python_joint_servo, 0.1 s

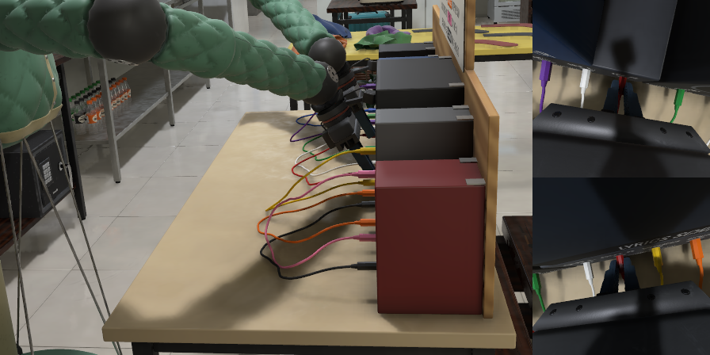R joints 91 31 -112 95 -121 59 -103, 901 -91 60, 48 0 -88, 1 -100 0, 11. L joints 92 39 -113 96 61 -56 70, 899 189 60, 46 0 -89, 0 -100 0, 11. Torso joints 684. Base. Camera 946 -1605 567, -16 93 -32, 99 15 -7
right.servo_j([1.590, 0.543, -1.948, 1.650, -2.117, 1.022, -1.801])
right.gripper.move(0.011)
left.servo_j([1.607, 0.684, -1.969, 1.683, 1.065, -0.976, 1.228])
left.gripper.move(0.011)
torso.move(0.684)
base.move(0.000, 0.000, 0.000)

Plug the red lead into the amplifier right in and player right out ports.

right.servo_j([1.588, 0.542, -1.947, 1.647, -2.132, 1.015, -1.794])
right.gripper.move(0.000)
left.servo_j([1.606, 0.682, -1.971, 1.677, 1.052, -0.965, 1.234])
left.gripper.move(0.000)
